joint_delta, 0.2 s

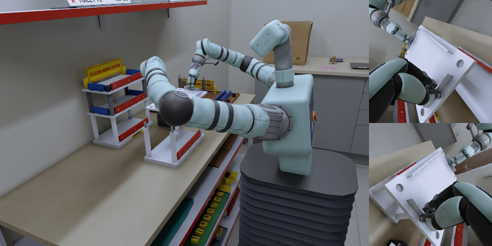R joints 87 67 -44 103 136 -89 -10, 499 -133 1118, 25 0 -97, 0 100 0, 0, tips 13 33 104, 18 42 105, 5 43 105. L joints 107 75 -75 103 145 -72 -26, 499 144 1118, 24 0 -97, 0 100 0, 0, tips 13 -34 104, 18 -43 106, 4 -44 105. Torso joints 214. Base. Camera -54 1057 1507, 41 -82 -40, -90 -43 -5

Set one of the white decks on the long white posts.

R497503502499503499496500t504532481i497476485m499491495 L503496498499497499505500t505465478i498523487m500514491 B497534500
